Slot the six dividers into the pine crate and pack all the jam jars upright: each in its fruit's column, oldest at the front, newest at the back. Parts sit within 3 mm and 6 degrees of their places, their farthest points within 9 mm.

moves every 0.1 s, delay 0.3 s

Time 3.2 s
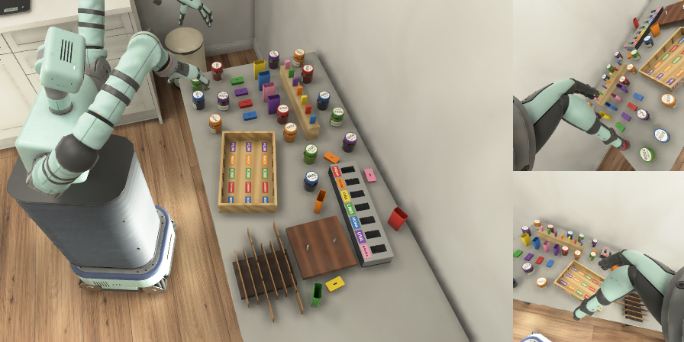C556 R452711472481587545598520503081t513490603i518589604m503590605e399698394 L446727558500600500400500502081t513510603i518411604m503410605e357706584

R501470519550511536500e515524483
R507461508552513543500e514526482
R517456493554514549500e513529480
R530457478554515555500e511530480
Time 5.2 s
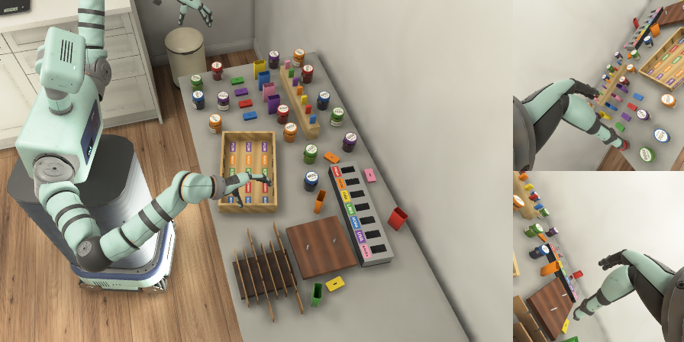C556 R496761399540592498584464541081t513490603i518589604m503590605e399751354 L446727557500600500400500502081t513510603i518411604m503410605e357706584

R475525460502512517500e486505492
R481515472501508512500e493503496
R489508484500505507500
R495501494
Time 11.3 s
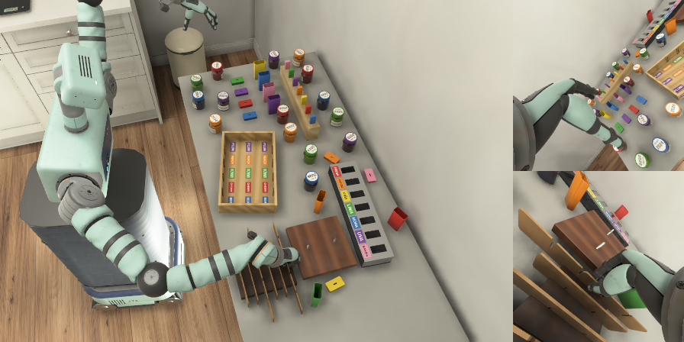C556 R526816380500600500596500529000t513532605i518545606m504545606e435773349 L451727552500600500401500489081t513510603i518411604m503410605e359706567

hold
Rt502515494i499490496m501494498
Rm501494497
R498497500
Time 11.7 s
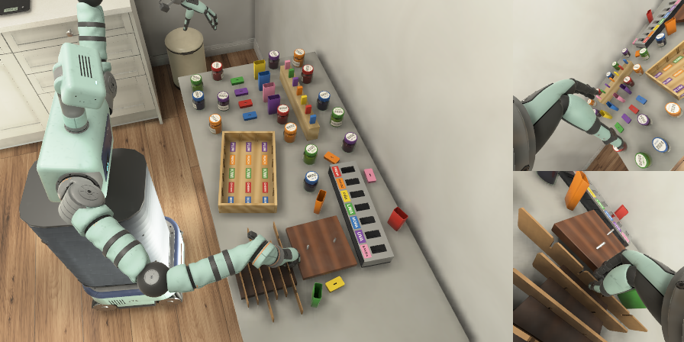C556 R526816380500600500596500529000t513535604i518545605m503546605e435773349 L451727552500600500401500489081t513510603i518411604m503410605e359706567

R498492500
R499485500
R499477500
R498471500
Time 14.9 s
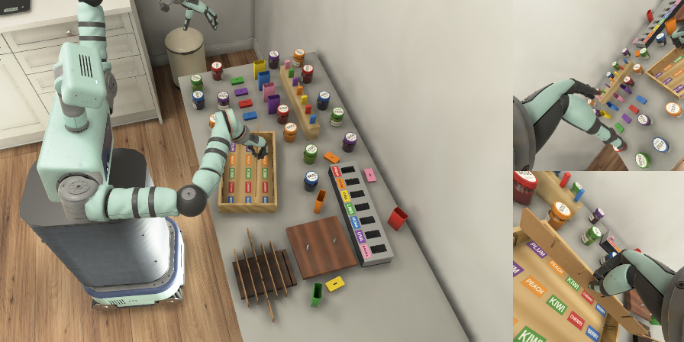C556 R501797471500600495600500503000t513534604i517545605m504545605e455758401 L451727552500600500401500489081t513510603i518411604m503410605e359706567

R499499498
R499499497
hold
R499498498
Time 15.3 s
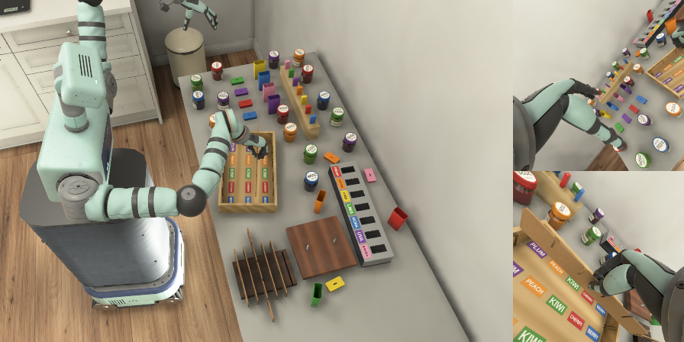C556 R501797471500600495600500503000t513534604i517545605m504545605e455758401 L451727552500600500401500489081t513510603i518411604m503410605e359706567

hold
hold
R498498500500499498500
R497499501501497496500
R497505500501497497500
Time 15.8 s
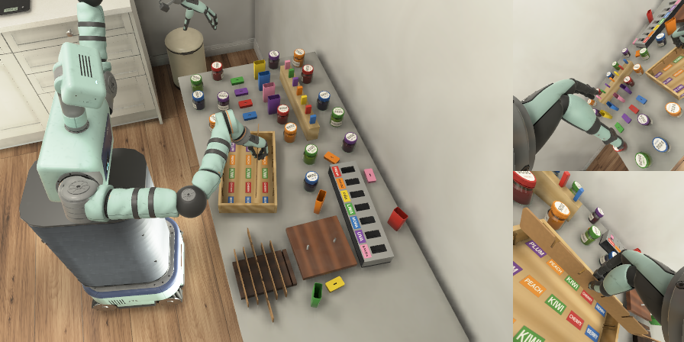C556 R501797471500600495600500503000t513534604i517545605m504545605e455758400 L451727552500600500401500489081t513510603i518411604m503410605e359706567

R499510499
R499511499
R499510499
R498508499t501514494i500489495
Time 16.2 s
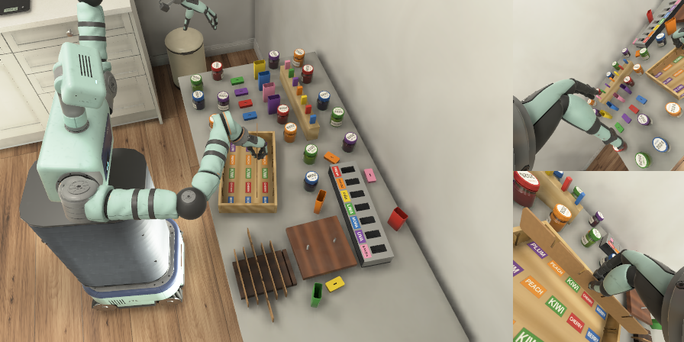C556 R501799471504600496600496506000t513534604i517545605m504545605e455760399 L451727552500600500401500489081t513510603i518411604m503410605e359706567

R499505500
R499502500
R499500500
R499501500501500499500i499491496
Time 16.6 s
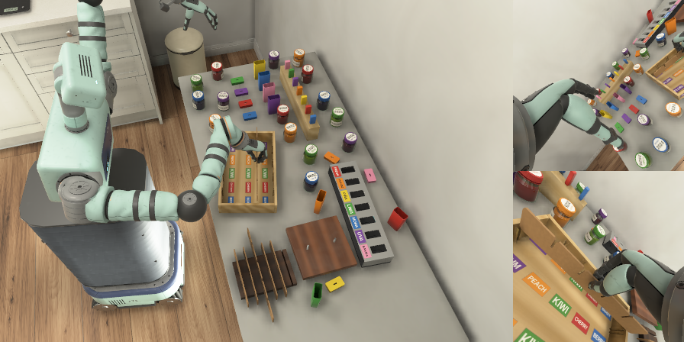C556 R501804471504600496600496506000t513534604i518545605m504545605e454763399 L451727552500600500401500489081t513510603i518411604m503410605e359706567

R499502499503500499500
R499503498504500500500
R499504497503500500500
R499505498502500500500
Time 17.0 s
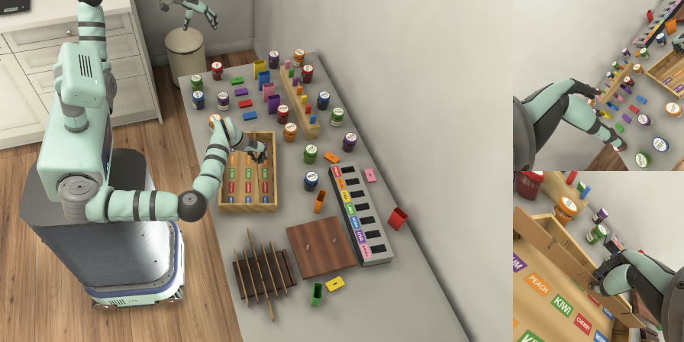C556 R501805472505600497600496506000t512534604i519544605m504545605e454764399 L451727552500600500401500489081t513510603i518411604m503410605e359706567

R499506499
R498504499
hold
hold
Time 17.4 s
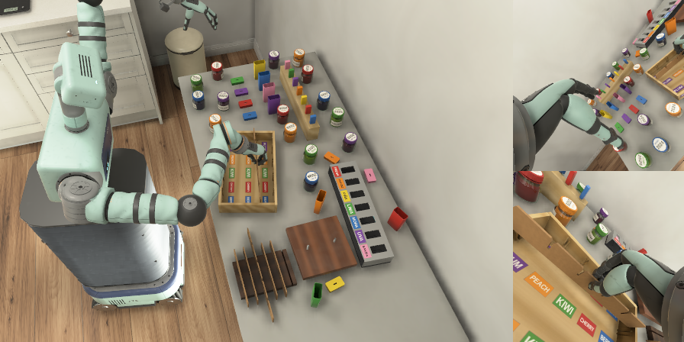C556 R501808471504600501600496506000t513534604i519544605m504545605e454766397 L451727552500600500401500489081t513510603i518411604m503410605e359706567

R499498499
R499497499
R499492499
R499488499
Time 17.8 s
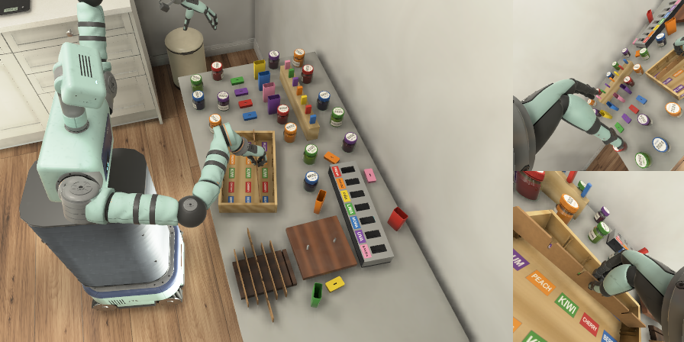C556 R501809471504600501600496506000t513534604i519544605m504545605e454766397 L451727552500600500401500489081t513510603i518411604m503410605e359706567

R499486499t502515494
R499484499
R499481499
R499480499e501487501
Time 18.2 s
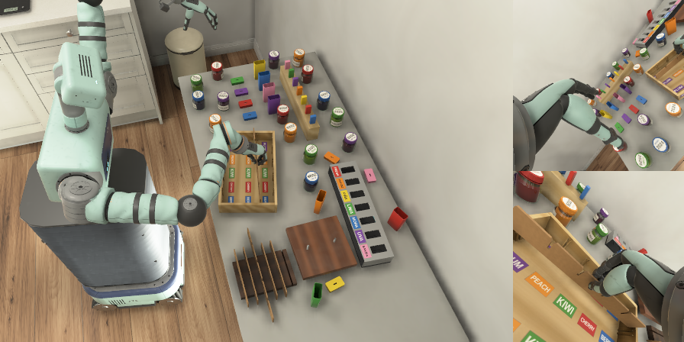C556 R501806471504600501600496506000t513534604i519544605m504545605e454764397 L451727552500600500401500489081t513510603i518411604m503410605e359706567

R499487498
hold
R499498499
hold
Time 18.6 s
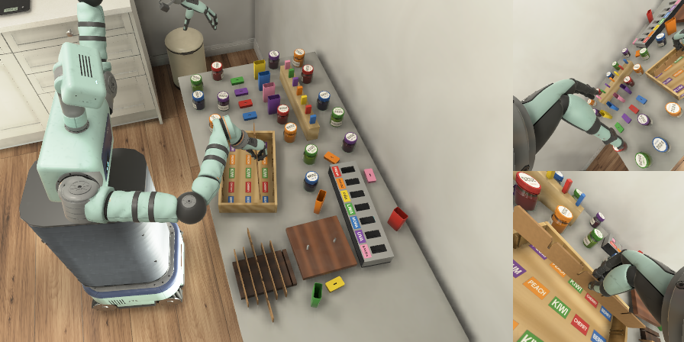C556 R501798471504600501600496506000t513534604i519544605m504545605e455760397 L451727552500600500401500489081t513510603i518411604m503410605e359706567

R499498499499501500500
R499496500495504499500
R499496501493507499500
R499503500495505500500
R499509499
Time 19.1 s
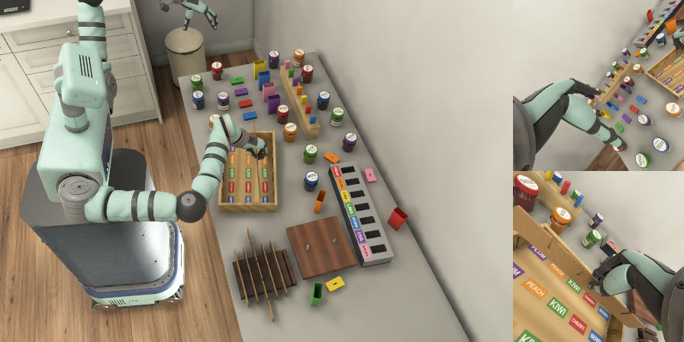C556 R501798471504600499600496505000t513534604i519544605m504545605e455759399 L451727552500600500401500489081t513510603i518411604m503410605e359706567

R499511498
R499510498t503515494
R498508499
R498505500
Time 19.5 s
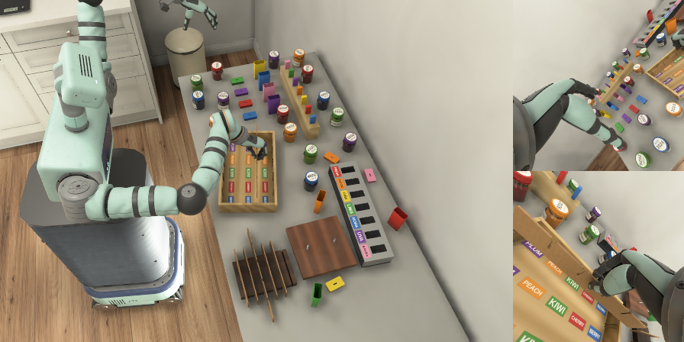C556 R501801471504600493600496499000t513534604i519544605m504545605e455759402 L451727552500600500401500489081t513510603i518411604m503410605e359706567

R499502501
R499500501
R499501500501500500500
R499502499503500499500
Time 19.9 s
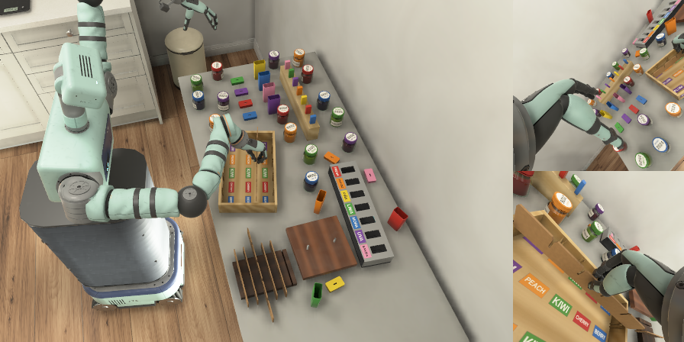C556 R501804471505600493600495500000t513534604i519544605m504545605e455761402 L451727552500600500401500489081t513510603i518411604m503410605e359706567

R499503498503500499500
R499504498503500500500
R499506498
R499506498501500500500
